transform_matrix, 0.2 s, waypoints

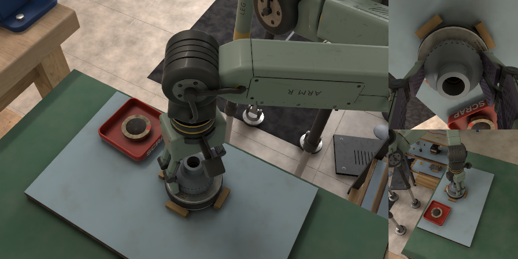R 599 0 74, 0 0 -100, 80 -60 0, 69. Camera 870 165 652, -49 -29 -82, -51 86 -1
matrix: 0.597 0.802 0.004 0.599 0.802 -0.597 0.005 0.000 0.006 0.001 -1.000 0.074; gripper: 0.069

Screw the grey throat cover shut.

matrix: 0.900 0.436 0.006 0.599 0.436 -0.900 0.002 0.000 0.006 0.001 -1.000 0.073; gripper: 0.054
